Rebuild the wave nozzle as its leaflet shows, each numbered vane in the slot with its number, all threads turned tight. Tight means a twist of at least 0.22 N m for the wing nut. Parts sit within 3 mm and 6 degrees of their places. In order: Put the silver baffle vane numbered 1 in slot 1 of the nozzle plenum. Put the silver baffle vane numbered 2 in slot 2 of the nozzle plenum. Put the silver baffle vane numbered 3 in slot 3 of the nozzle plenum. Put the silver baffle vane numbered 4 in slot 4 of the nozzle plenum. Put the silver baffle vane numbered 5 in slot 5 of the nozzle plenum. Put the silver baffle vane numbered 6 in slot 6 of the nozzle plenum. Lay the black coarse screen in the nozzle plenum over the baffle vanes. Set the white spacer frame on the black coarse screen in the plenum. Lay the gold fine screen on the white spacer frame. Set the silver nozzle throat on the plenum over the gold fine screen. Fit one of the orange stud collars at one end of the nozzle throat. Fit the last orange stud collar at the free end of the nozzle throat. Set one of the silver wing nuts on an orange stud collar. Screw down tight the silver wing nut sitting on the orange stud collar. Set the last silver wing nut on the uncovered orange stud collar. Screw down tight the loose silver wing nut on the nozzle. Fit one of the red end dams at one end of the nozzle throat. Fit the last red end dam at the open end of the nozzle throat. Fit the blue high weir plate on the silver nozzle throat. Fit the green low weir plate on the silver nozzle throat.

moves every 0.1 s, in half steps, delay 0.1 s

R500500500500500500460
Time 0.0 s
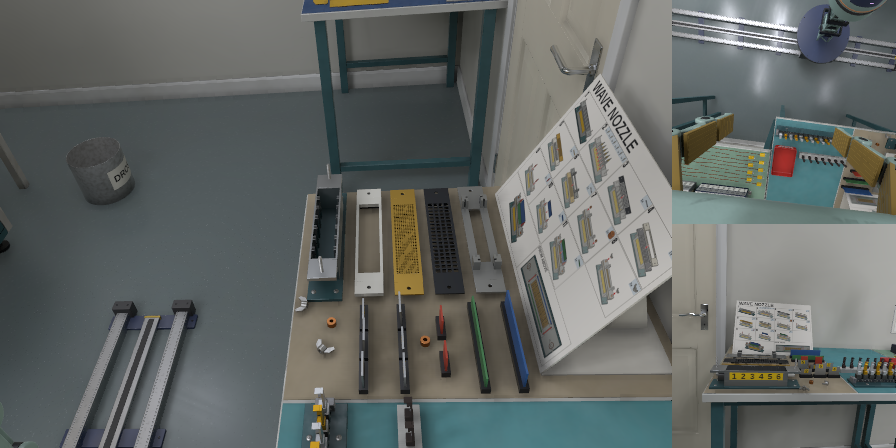C542 R439595265500600500504500600176e354442311

R503504507500500500460
R510508517500500500460
R522518536500496500460
R535526559500492500460
R546538582500484500460
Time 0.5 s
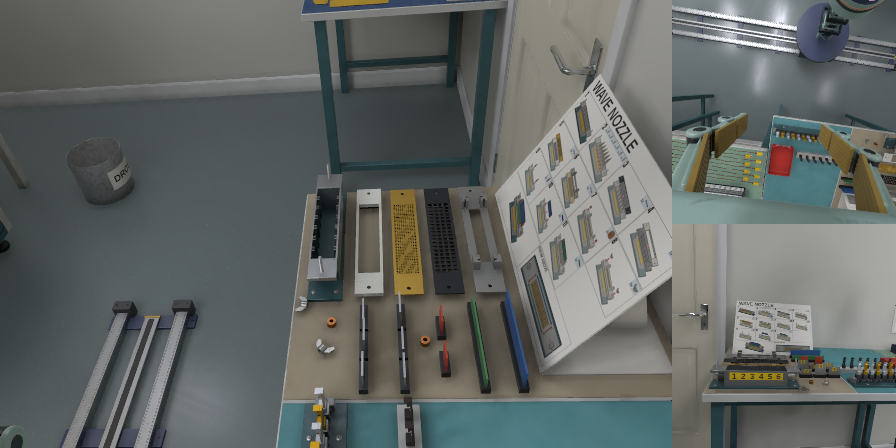C542 R444599274500600500501500600114e358443312

R557544598500474500460
R564548606501466498460
R565550608501460498460
R564550610502456497460
R564552610504454498460
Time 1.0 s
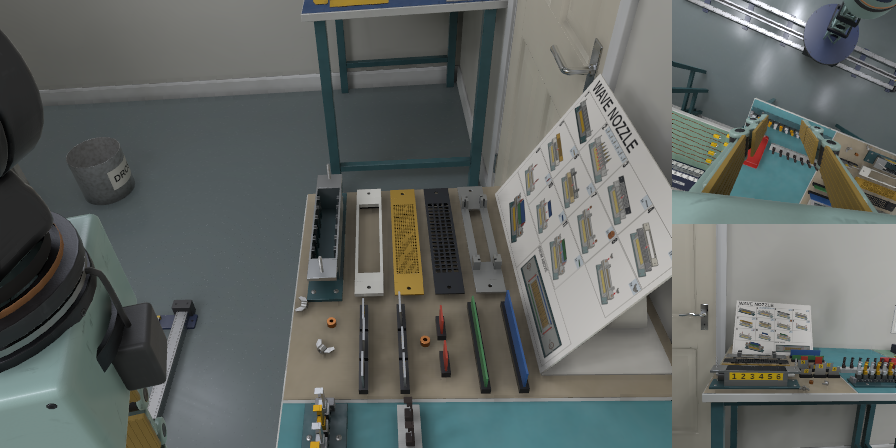C542 R460611301499600498468501595042e373449322

R564550610504454498466
R565552608504456498500
R565550611504456498500
R564550610504456498500
R565550611505456496500
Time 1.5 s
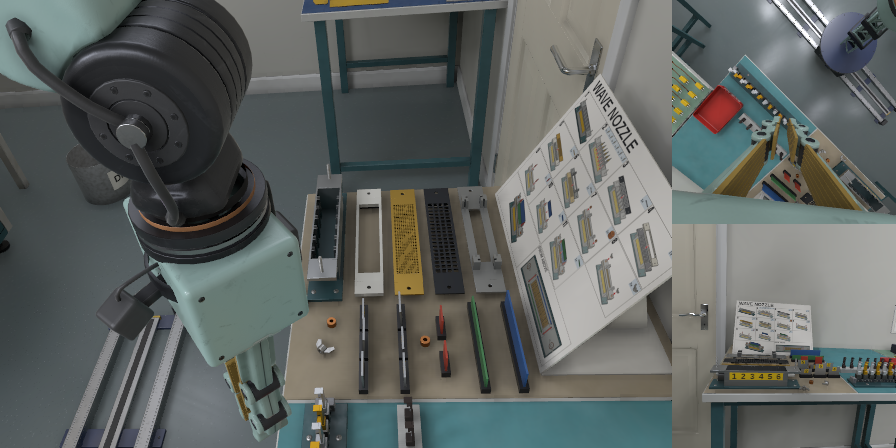C542 R477624329498600498434500575016e390459334

R564552610505456496500
R565552608505456496500
R566552609502456497500
R565550608502456497500
R564550610502454497500
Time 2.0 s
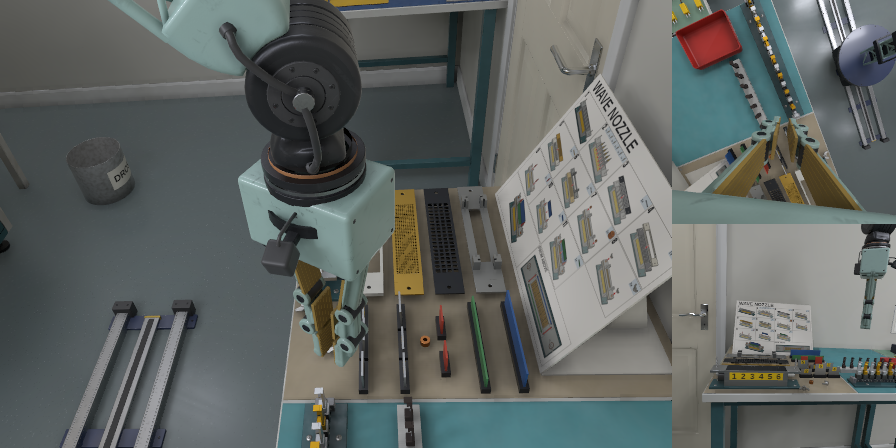C542 R494638357498600498410499544016e407472350

R565552608505454496500
R566552609505454496500
R561562599505458496500
R550576584503464495500
R534582557503474495500
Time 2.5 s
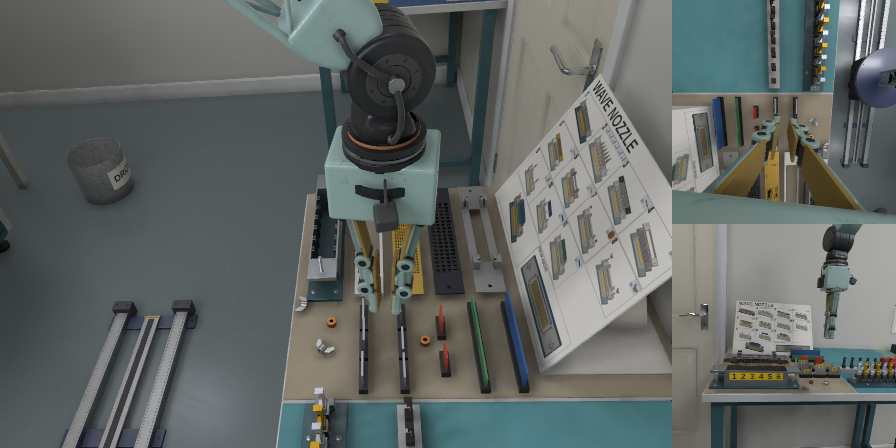C542 R507651379498600499401498512016e421490365

R520580531503486495500
R509564511503494495500
R504546501
R501528498
R499516497
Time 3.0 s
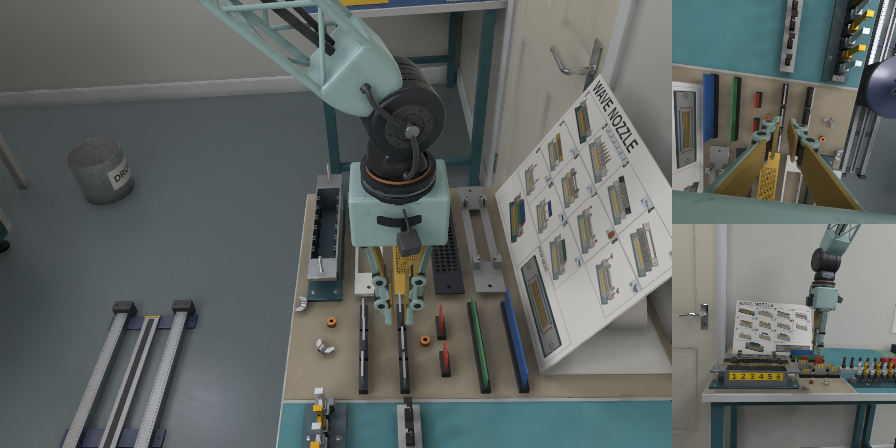C542 R510667384500600500400500505016e427499368

R501508498
R501504498
hold
hold
hold
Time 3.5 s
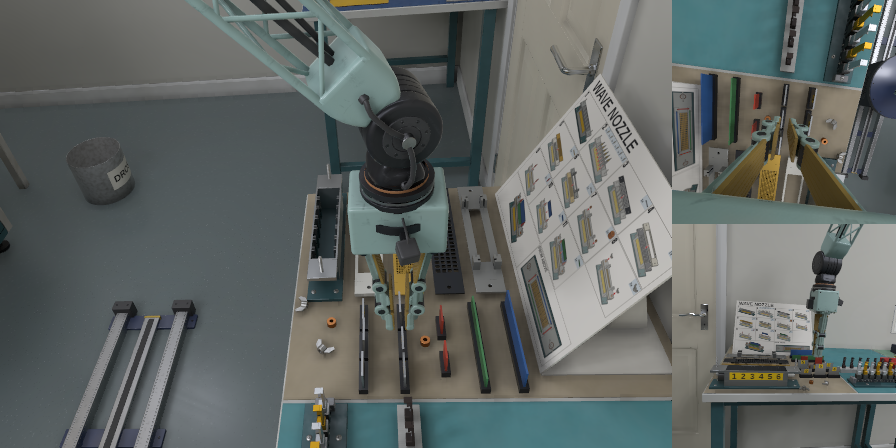C542 R510668384500600500400500506016e428500368

R504512498500498500500
R507528497
R507548497
R503556499
R502548501
R502530501500498500484
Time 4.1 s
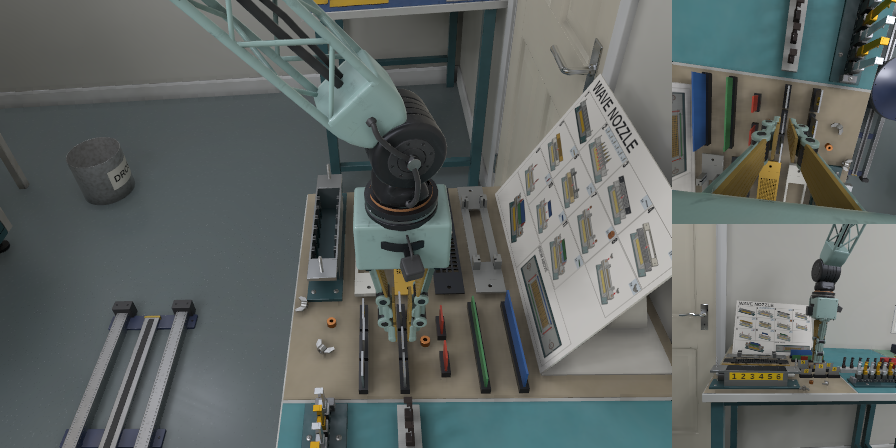C542 R511677383500600500400500505016e432507368

R500512500
hold
hold
R500498500
R500488500
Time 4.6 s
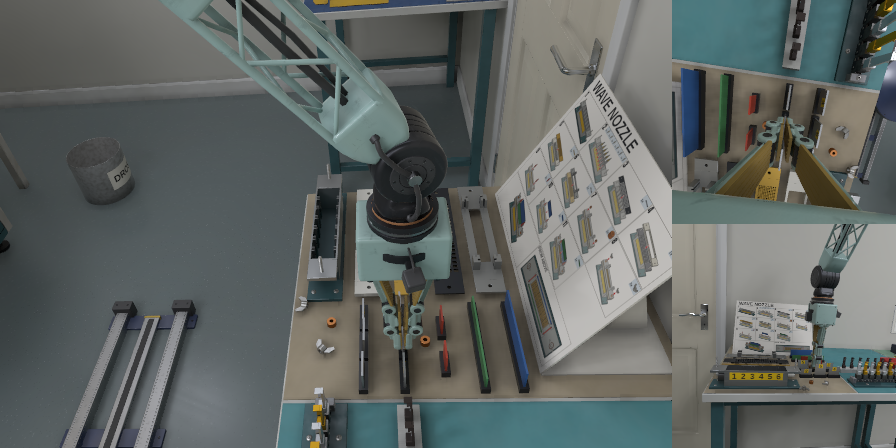C542 R511680383500600500400500504002e433508368

R499472502501502498500
R498444506501508498500
R496424514500516500500
R487422530500532500500
R480434552502550501500
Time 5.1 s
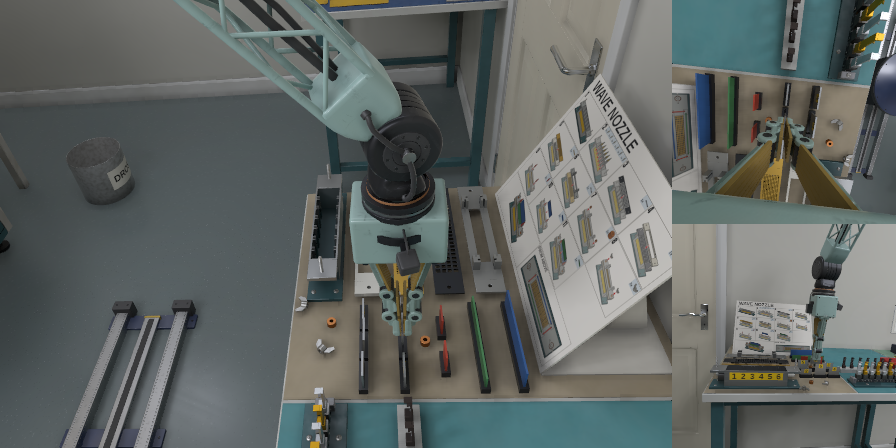C542 R511668385501600500401501512002e427498369

R469456578503562499500
R462476600503566499500
R459492612501564498500
R456498615504564498500
R456500615504562498500
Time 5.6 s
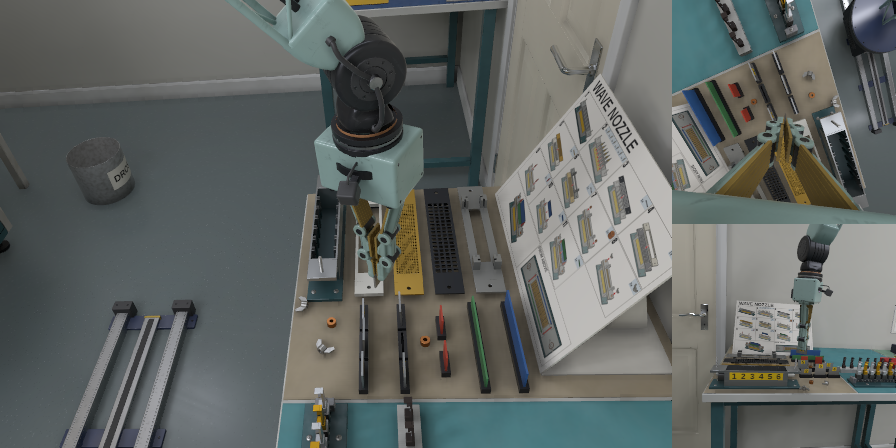C542 R502660408504600500422503562002e418492384

R455498614507562497500
R458500614506560499500
R457500611506560499500
R458500609504560498500
R459500608504558498500
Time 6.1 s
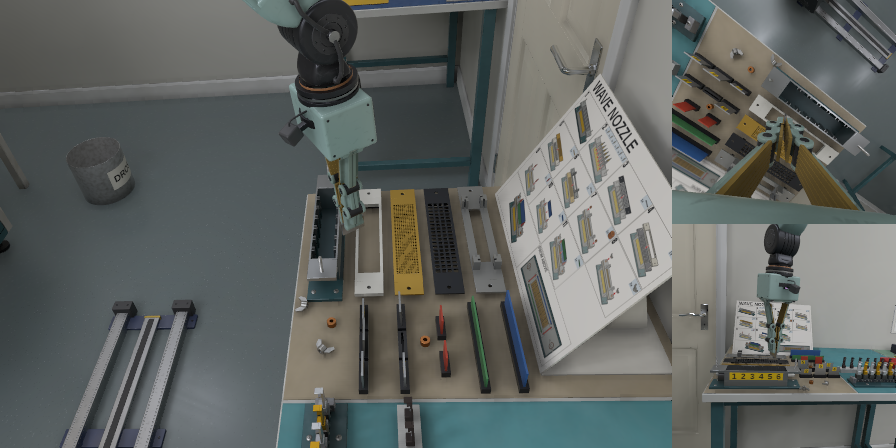C542 R490660440507600500471502596002e410491402

R462500600504550498500
R466500590504542498500
R473502573506528499500
R478506558504516501500
R488516533
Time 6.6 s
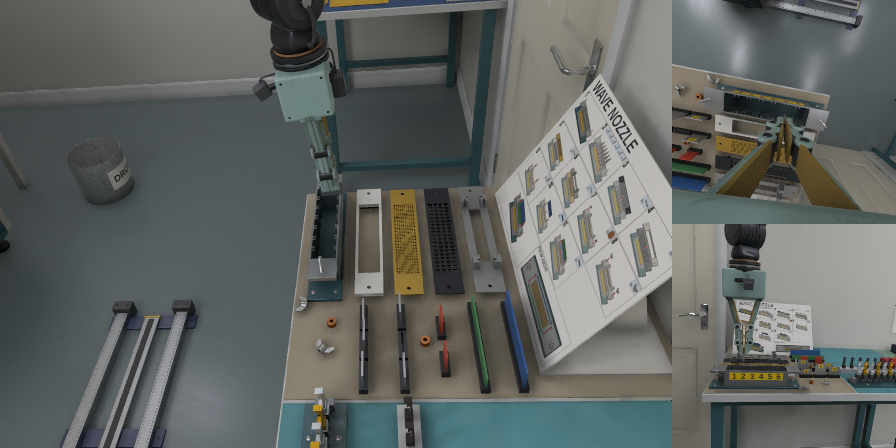C542 R483660460509600499502501600002e404494415

R494522516502502501500
R501520503
R500514500
hold
R500504500501500498500
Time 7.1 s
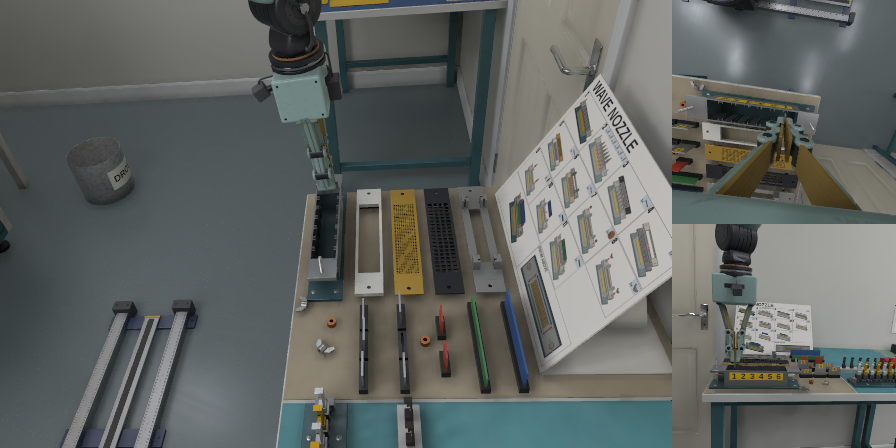C542 R481664463508600499504500600002e405496417

R501502498
hold
hold
hold
R497504501
R497508501
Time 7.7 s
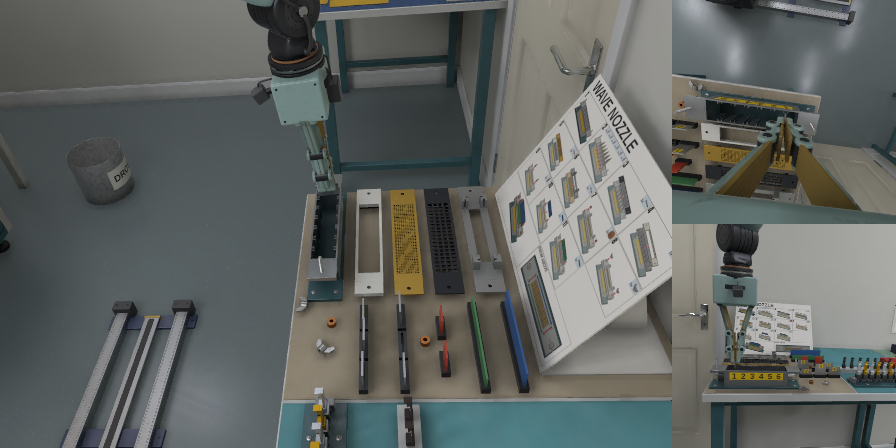C542 R481664463509600500504500600002e405496417

R497512501499500502500
R497512501499500504500
R503514499499500512500
R507518500500500514500
R507528500502500511500
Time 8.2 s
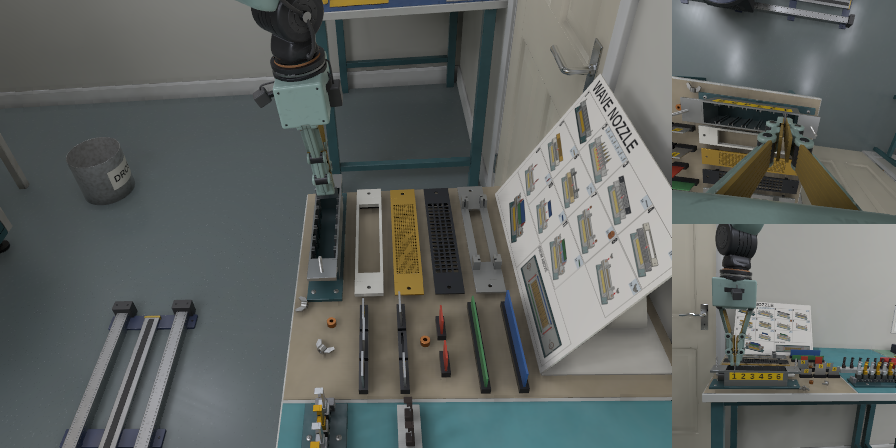C542 R481667463503600499504501600002e409501417

R503534499
R501536498
R500536500
R500532500
R500526500
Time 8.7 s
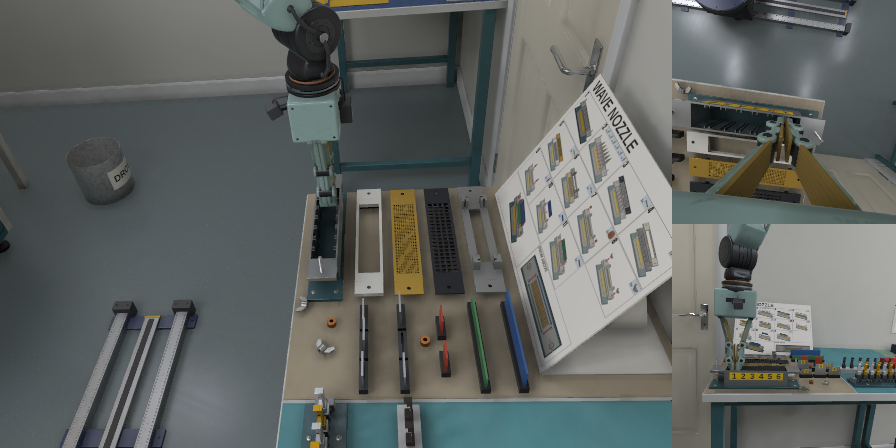C542 R482677463500600500504500600002e413507418

R500514500
hold
hold
R501500498500500500510
R501500498500500500503
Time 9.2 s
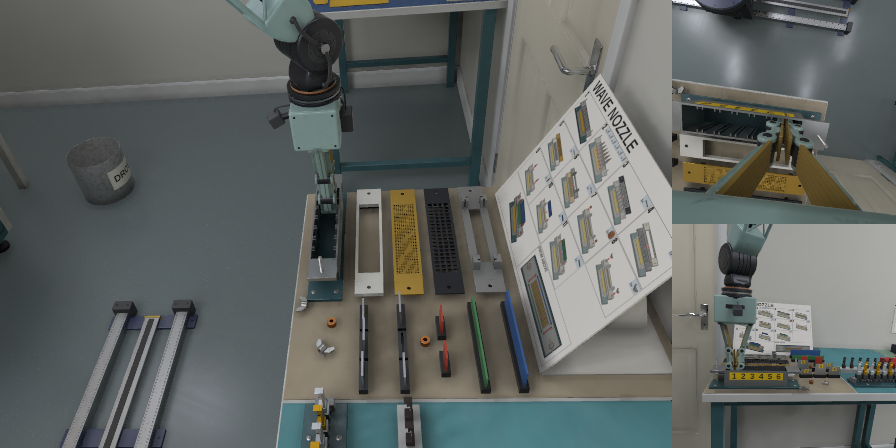C542 R482678463500600500504500600002e413508419

R500498500
R501488503
R499474502
R500452500
R502442497499498502508
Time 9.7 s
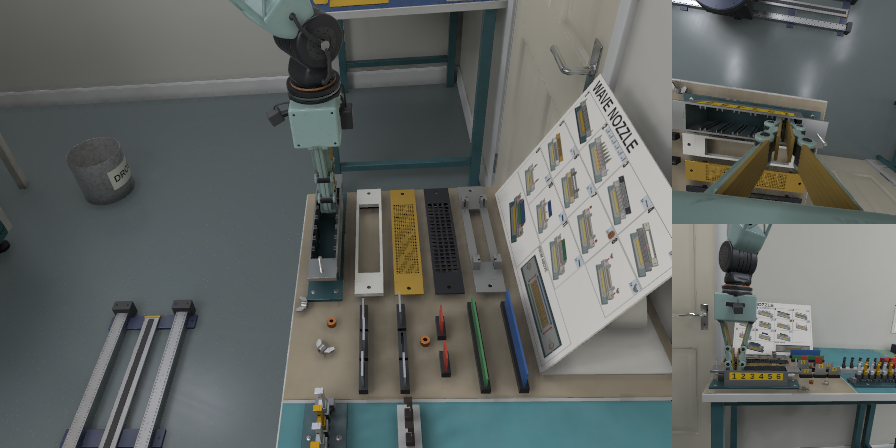C542 R482673463501600500504500600008e411505418

R506450477499488502500
R510470456499476502500
R516490433500460500500
R519498421500446500500
R520498412500438500500
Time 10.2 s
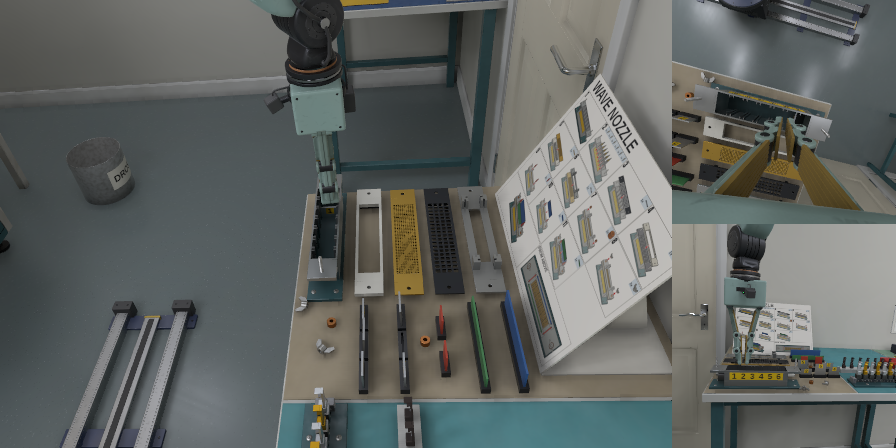C542 R484666453501600500483500599008e412498409

R519500407499434502500
R522500406499432502500
R522500406497432501500
R521500408498432499500
R521500408498432499500
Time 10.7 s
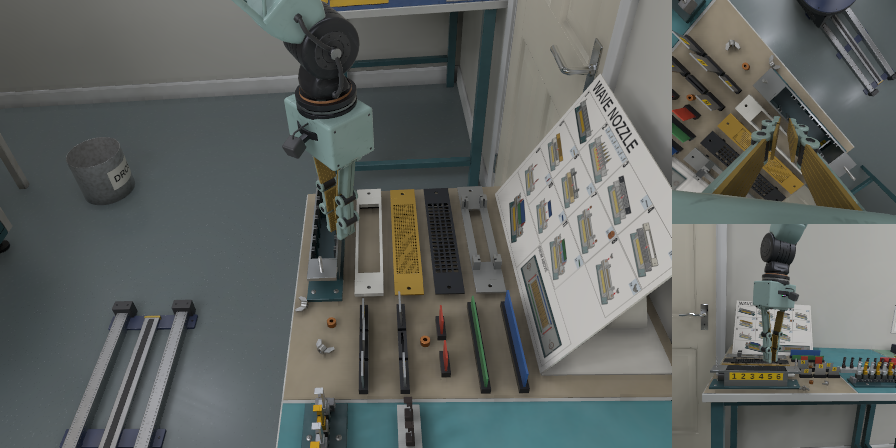C542 R489666429500600501431500572016e416495395

R521500408497432501500
R521500411497434501500
R520500417497440501500
R517500425498448499500
R513508437498458499500
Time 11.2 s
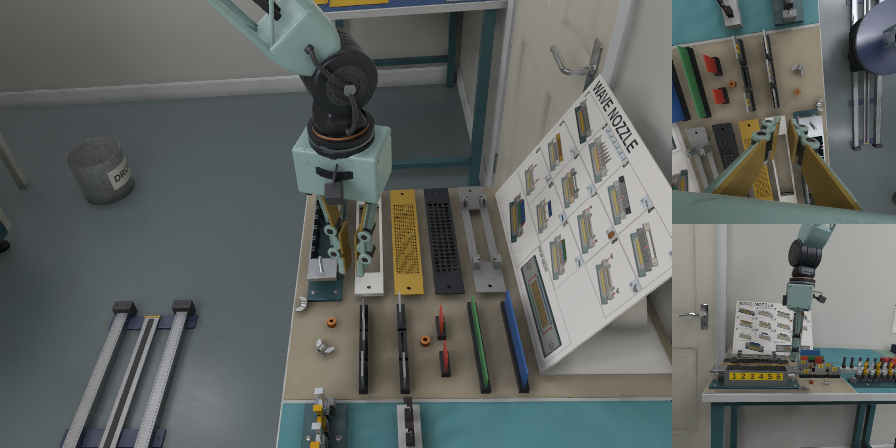C542 R495666405500600501402500518016e420493381

R510516449498470499500
R508522470497484501500
R503526488
R501522498
R500514500
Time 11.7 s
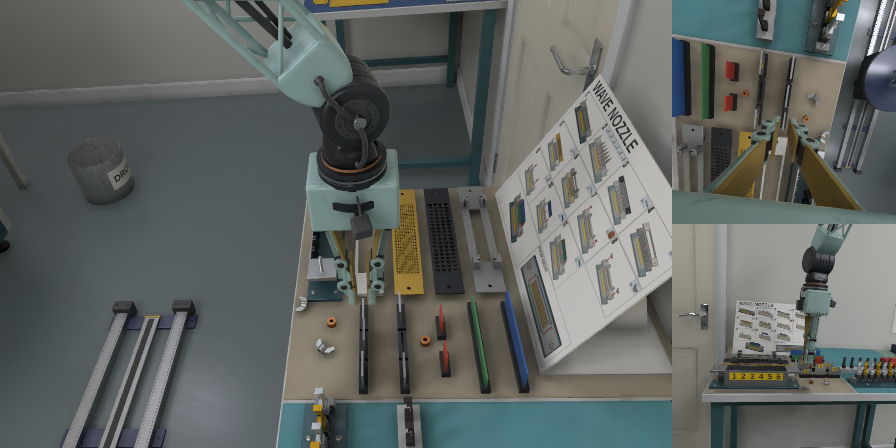C542 R496671398499600501400499504016e423496377

hold
R499504502
R499502502
hold
hold
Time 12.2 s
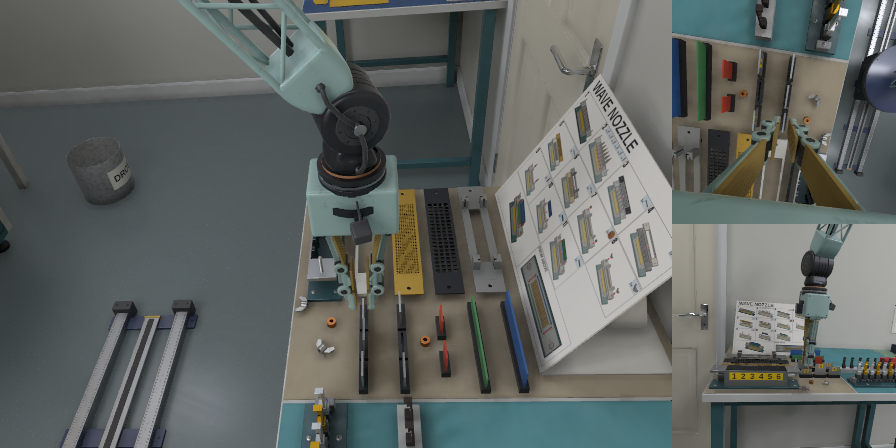C542 R496672398500600500400500504016e424497378

hold
R500508500
R500518500
R500528500
R500532500
R500526500
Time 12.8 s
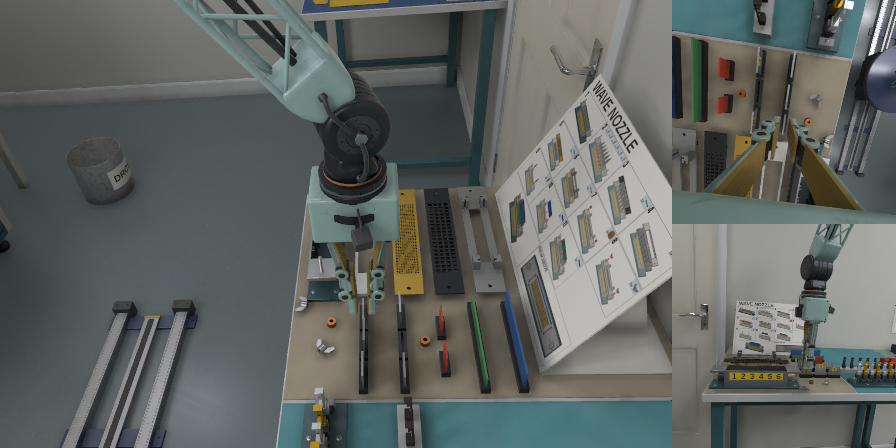C542 R496677398499600500400499504016e426500378

R500518500501498498484
hold
hold
hold
R500498500
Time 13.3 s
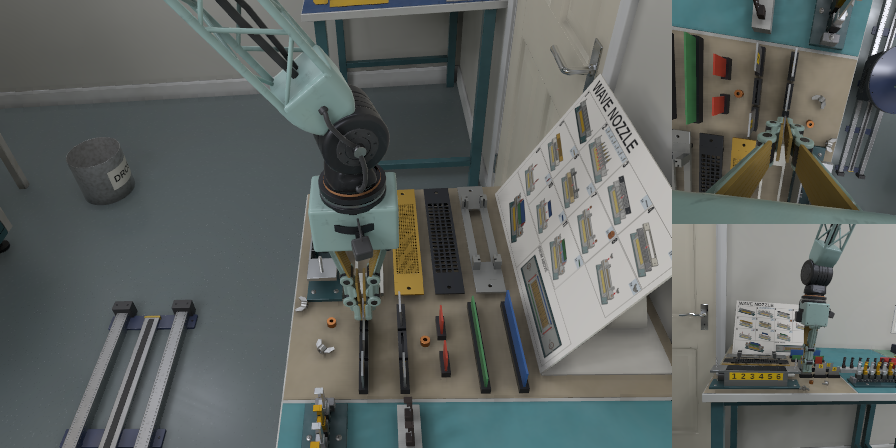C542 R496679398500600500400500503002e426501378

R500488500
R499472502500502500500
R498446506500512500500
R498428513500524500500
R494426527500542500500
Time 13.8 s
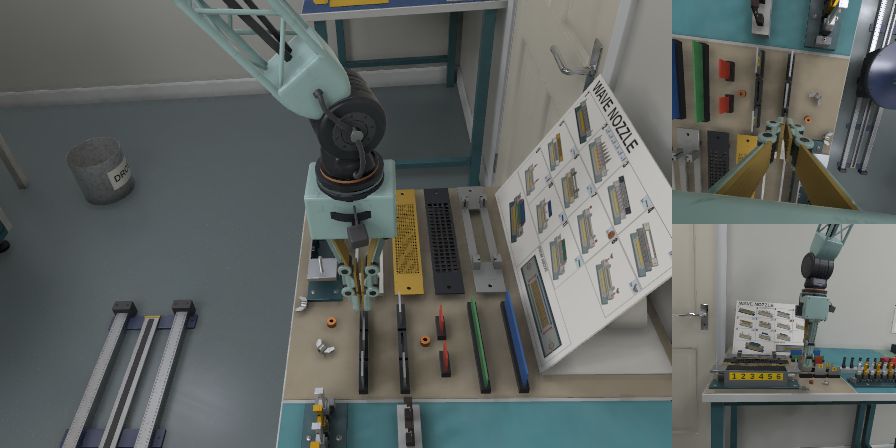C542 R496668400501600501401501515002e422495378

R489438541501560498500
R484456559501570498500
R480468573504572498500
R477486588504570498500
R475496594504568498500
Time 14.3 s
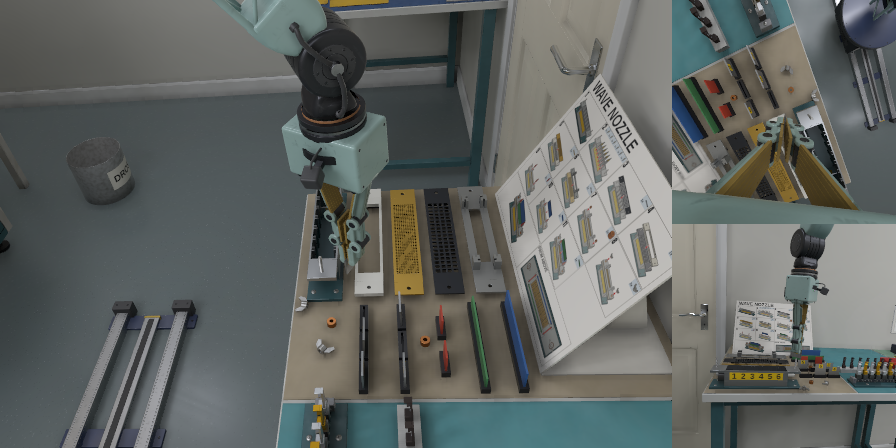C542 R491659417504600501428502570002e414488386

R476500597504566498500
R475500594505566496500
R475500594505566496500
R475500591505564496500
R476500585504558498500
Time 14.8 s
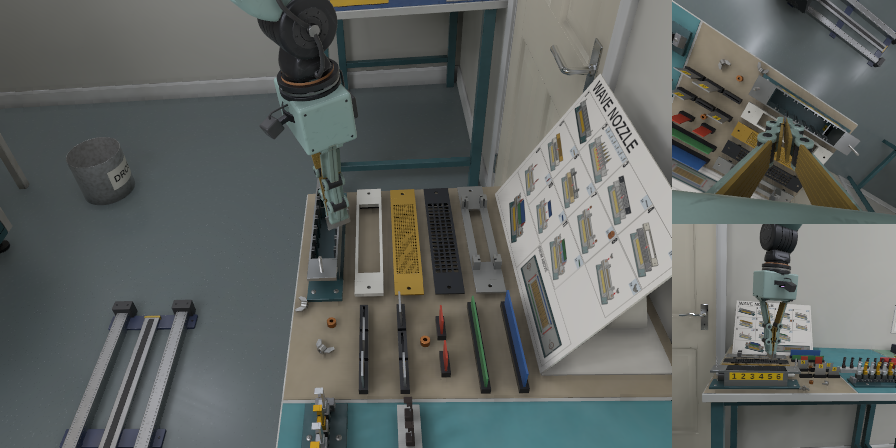C542 R485659441508600500478502598002e408489402

R479500578504550498500
R483502568504538498500
R484506559504526498500
R489514538503514499500
R495522518
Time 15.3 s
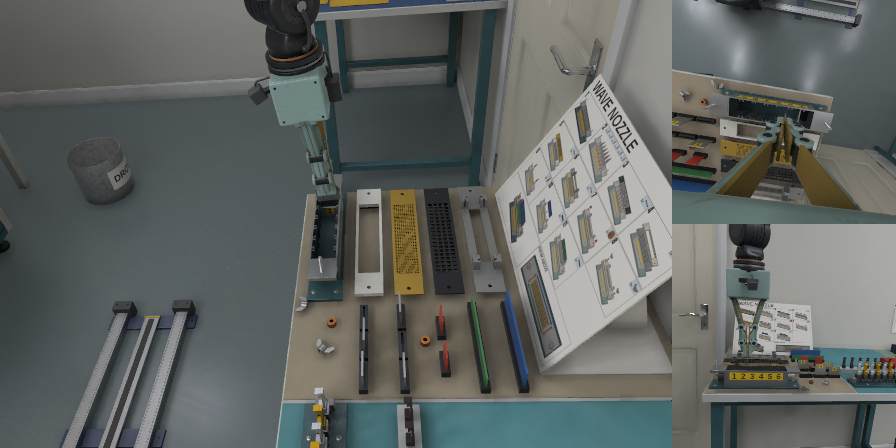C542 R481661456509600498504501600002e404492412

R501522503
R501514498
R499506497
hold
R500502500
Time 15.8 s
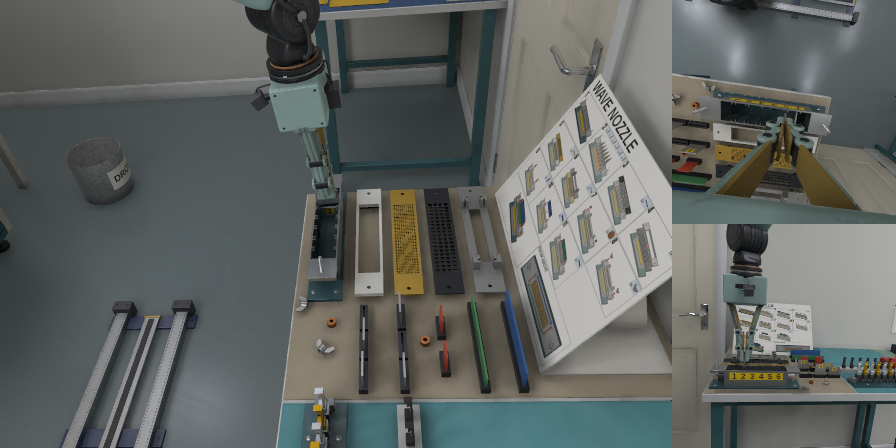C542 R482664456509600499504500600002e406494413

hold
hold
hold
R497502501
R496506499
R494510501
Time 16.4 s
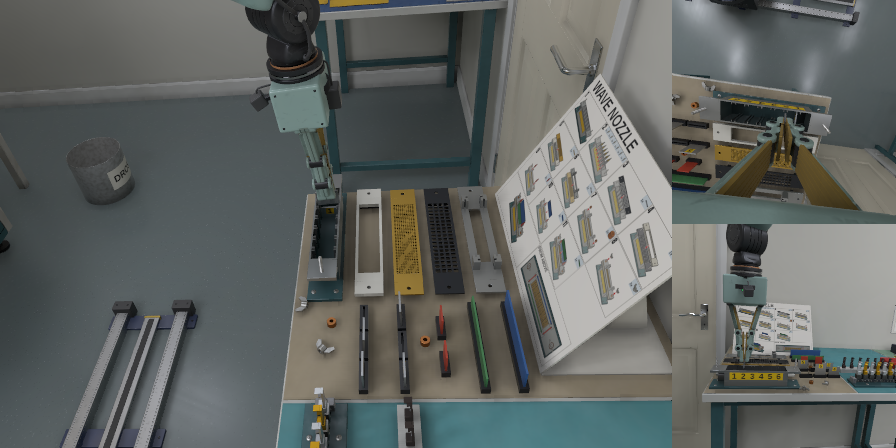C542 R481664456509600499504500600002e406494413

R494510501
R500512500499500504500
R504512501501500510500
R507516500500500514500
R507520500501500513500
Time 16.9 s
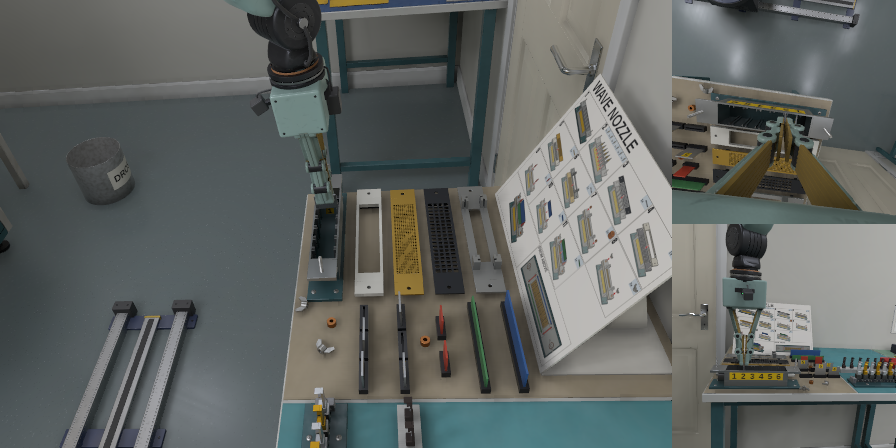C542 R481667456505600499504501600002e409498414

R503526499
R502532501502500501500
R500534500
R500534500
R500528500
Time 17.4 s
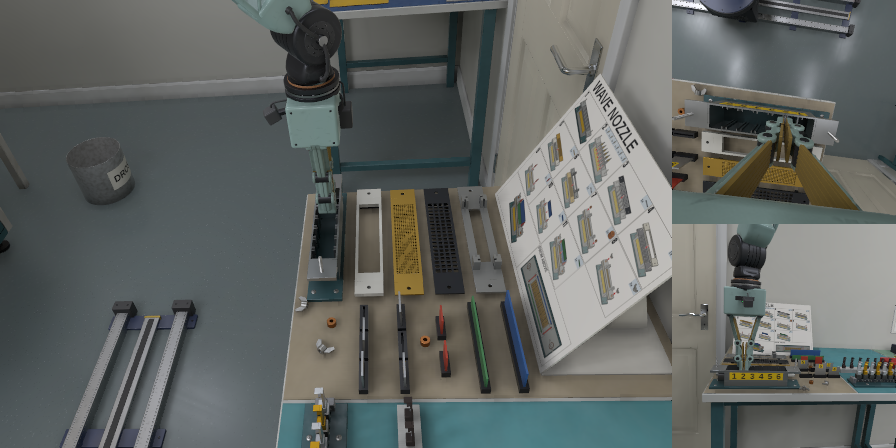C542 R482674456500600499504501600002e413504415

R500520500
hold
R500504500
hold
hold
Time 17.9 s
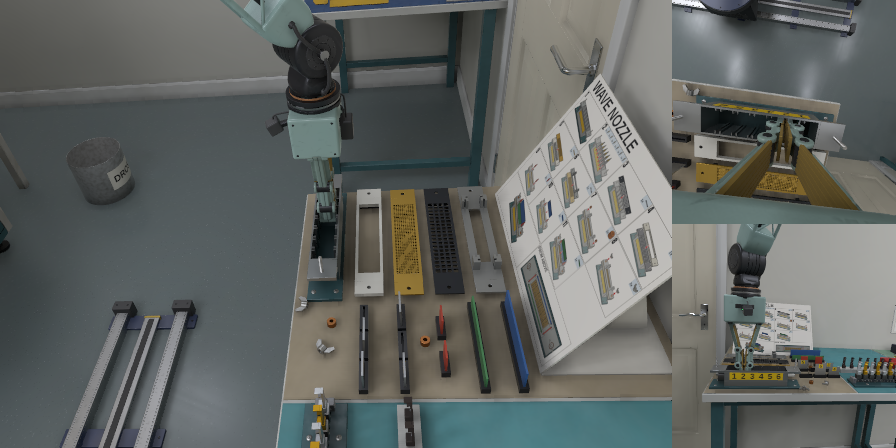C542 R482678456500600500504500600002e414506415

R500500500500500500510
R500500500500500500503
R500498500
R500486500
R500472500
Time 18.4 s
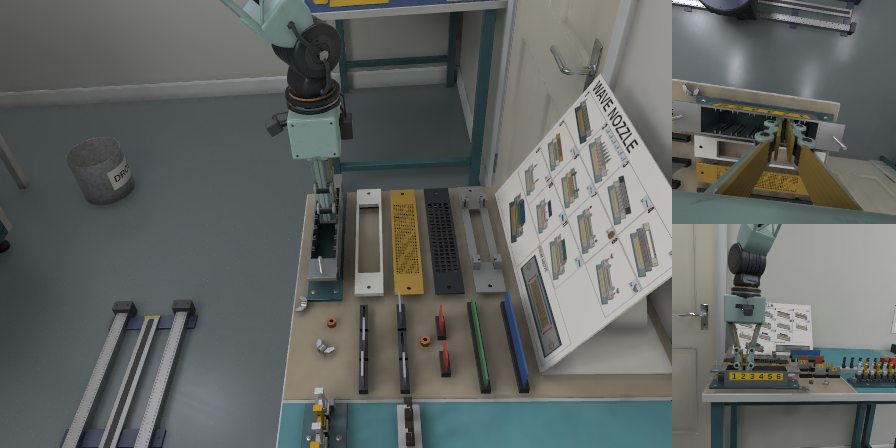C542 R482678456500600500504500600008e413505415

R501452498
R504440491499496502508
R511452466499488502500
R522474438500478500500
R532496409500460500500
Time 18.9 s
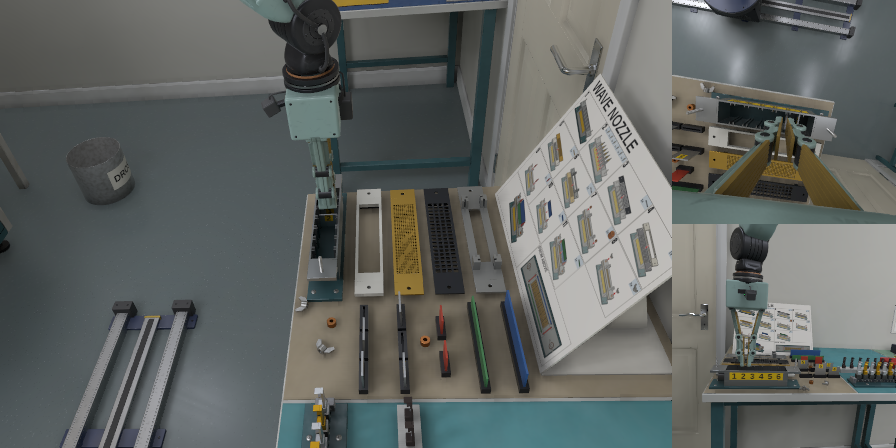C542 R484666450501600500496500600016e411498409

R539498389499442502500
R541500381499434502500
R542500379500432500500
R540500380500432500500
R540500380498432499500
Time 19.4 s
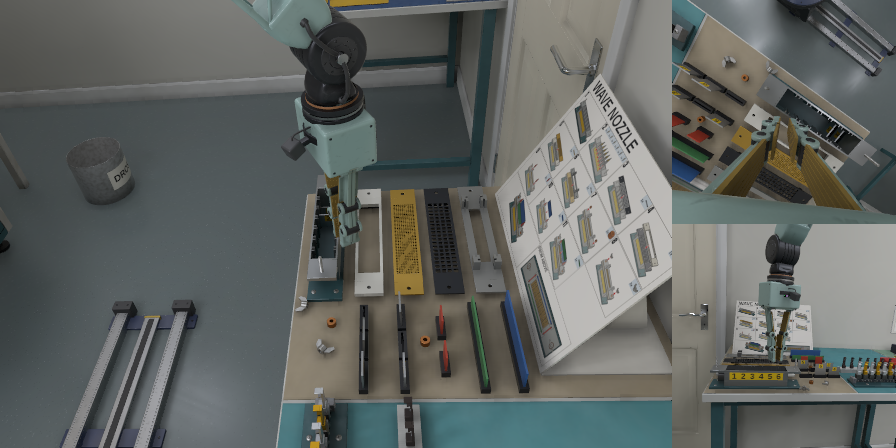C542 R493666423500600501448499586016e418495390

R540500380497430501500
R541500381497430501500
R541500381497432498500
R541500381497434498500
R537498387497438498500
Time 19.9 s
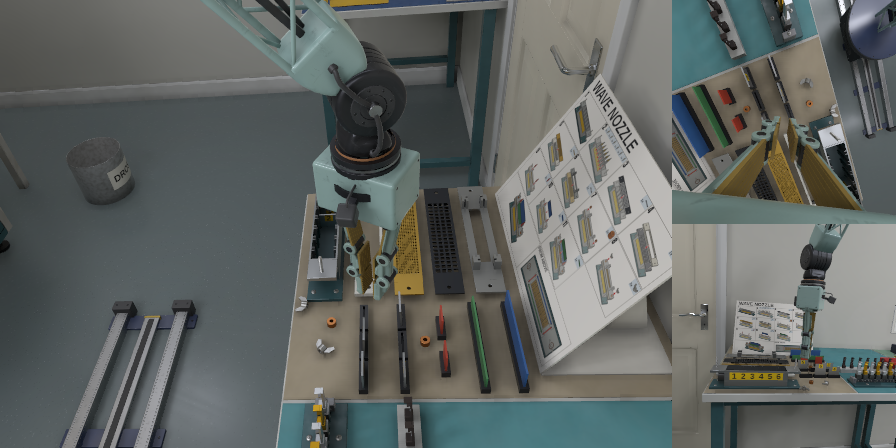C542 R503666393500600501408499540016e425496371

R535500398498446499500
R528504418498462499500
R523506433498476499500
R514518461
R507524483
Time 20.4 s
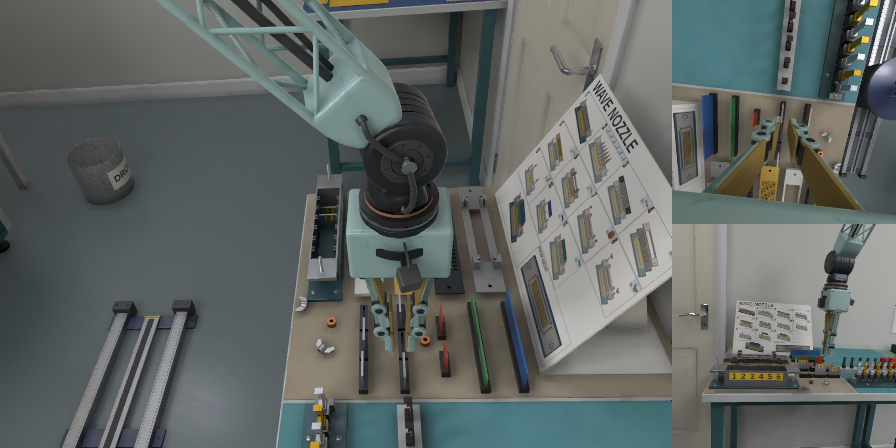C542 R510667370499600502400499504016e429499358

R502522497497500498500
R500512500
R499504502
R502504501
R500504500
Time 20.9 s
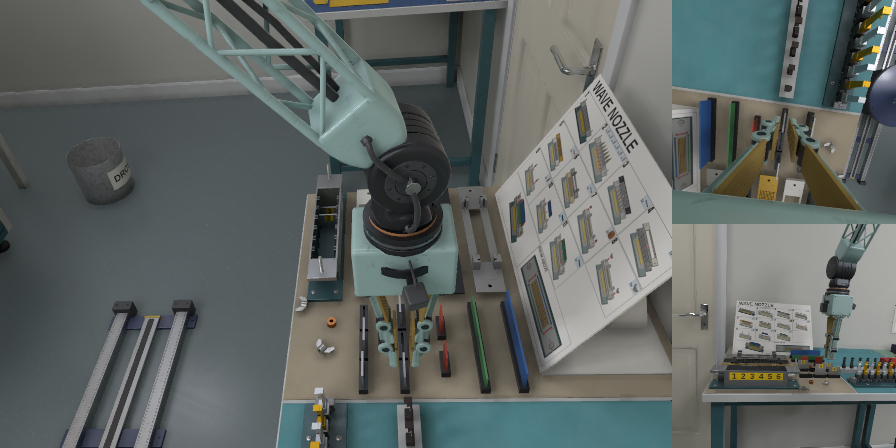C542 R510671369500600500400500504016e430500359

hold
hold
hold
R500506500
R500516500
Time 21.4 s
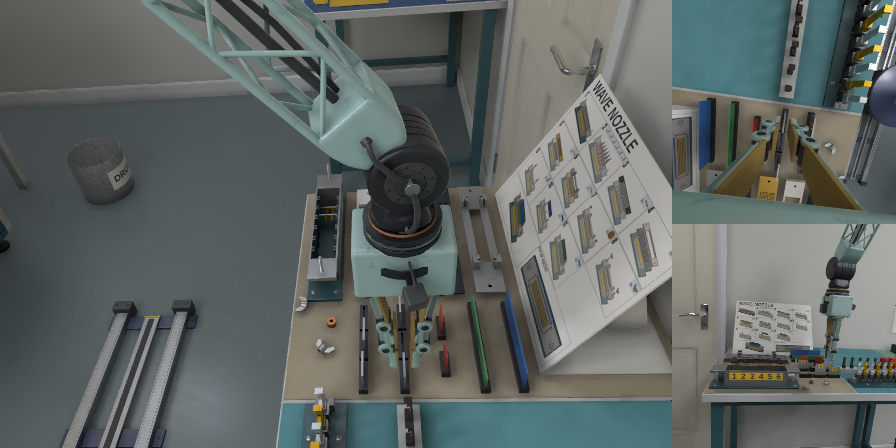C542 R510672369500600500400500504016e430501359

R499528502
R499534502
R499528502
R500518500500500500484
hold
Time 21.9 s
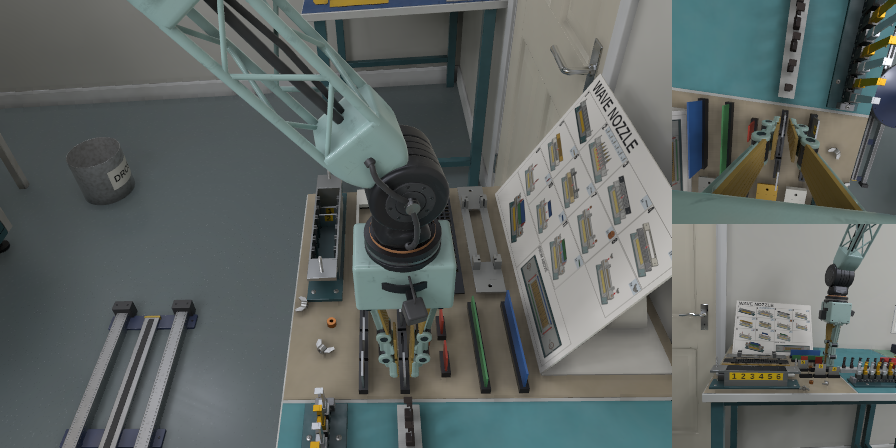C542 R510678369500600500400500504015e433505360

hold
hold
R500498500
R500488500
R500472500
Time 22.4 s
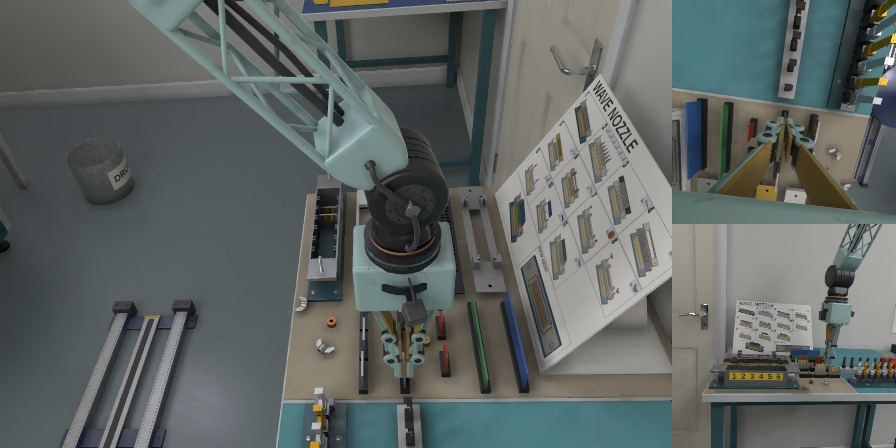C542 R510678369500600500400500504002e432505360

R498444506500506500500
R496424514500516500500
R488420533500534500500
R479432553503552499500
R470456581503562499500
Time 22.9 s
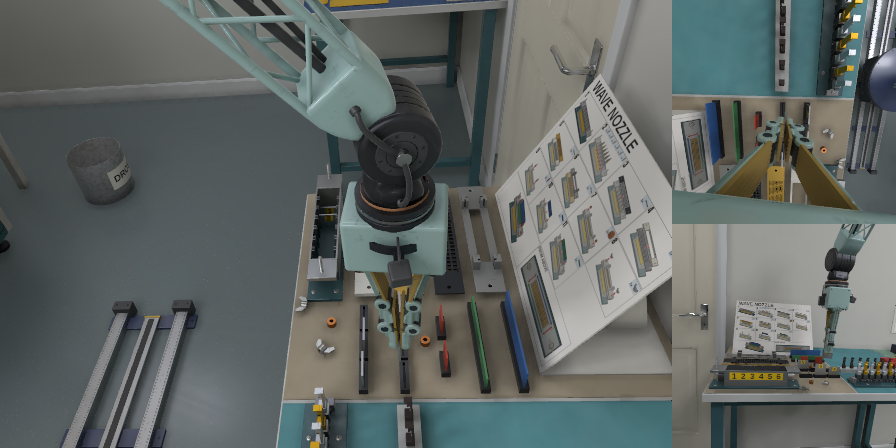C542 R507660377502600501405502532002e424493362

R462474600503564499500
R459492612503564499500
R456498615504564498500
R456500615504564498500
R458500614504562498500
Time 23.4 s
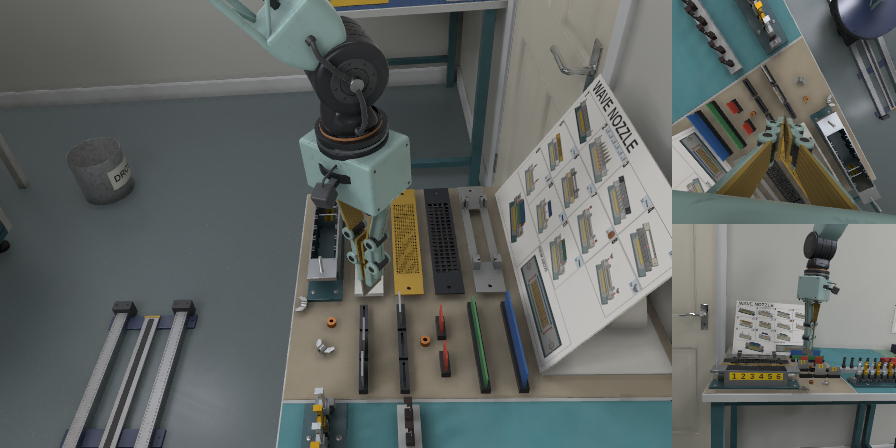C542 R498658403505600501434503575002e416488379

R459498612506560499500
R459500612506560499500
R459500608506558499500
R459500605504556498500
R461500597504550498500
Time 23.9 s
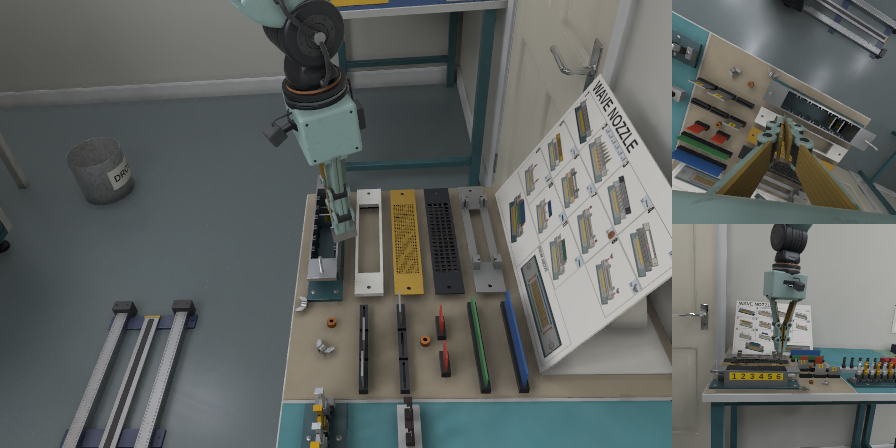C542 R488658431508600499481502598002e408487397

R466500590504542498500
R473502573506528499500
R478506558504516501500
R488514533
R496522514502502501500
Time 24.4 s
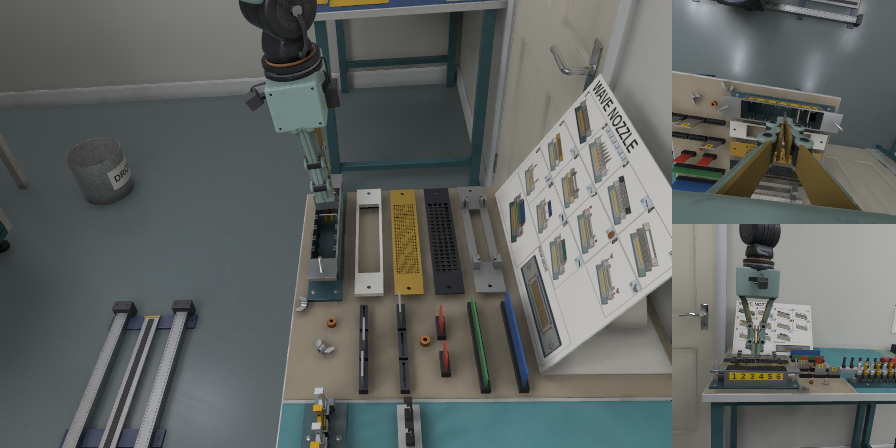C542 R481659449509600499504501600002e404489408

R501522503
R500514500
R500506500
R500502500
hold
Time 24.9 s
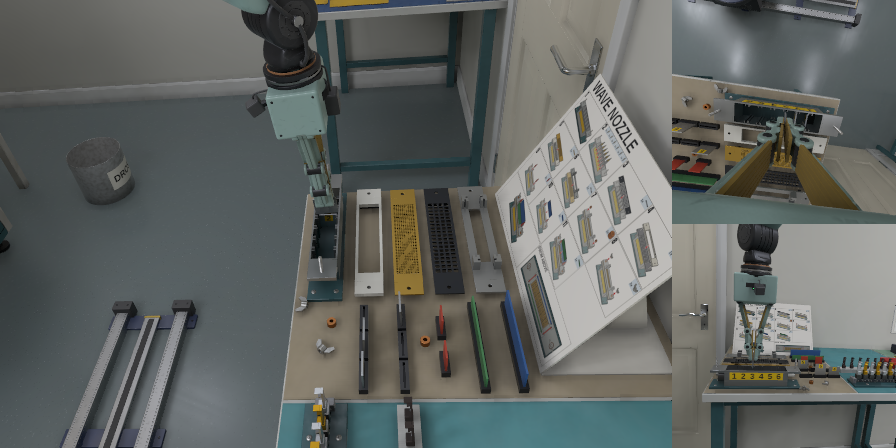C542 R481662449509600500504500600002e406491409

hold
hold
R498504499
R496508499
R496512499
R497512501501500503500
